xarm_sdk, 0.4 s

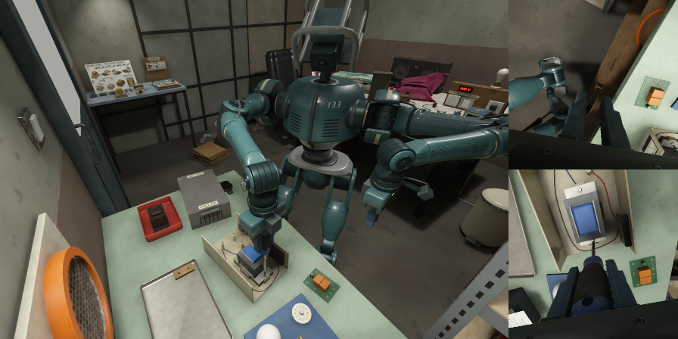R 572 16 168, 0 1 -100, -94 34 1, 32. L 369 252 171, 0 0 -100, 95 -32 0, 18. Base. Camera 925 191 662, -73 -40 -56, -47 88 -3
right.set_servo_cartesian([572.2, 16.0, 167.7, 179.7, 0.7, -109.9])
right.set_gripper_position(245)
left.set_servo_cartesian([368.6, 252.5, 171.4, -179.9, 0.3, 71.6])
left.set_gripper_position(136)
base.move(0.0, 0.0, 0.0)

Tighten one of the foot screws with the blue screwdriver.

right.set_servo_cartesian([573.0, 16.1, 168.4, 180.5, 0.7, -55.5])
right.set_gripper_position(0)
left.set_servo_cartesian([368.5, 252.4, 171.4, -179.9, 0.3, 71.6])
base.move(0.0, 0.1, 0.0)
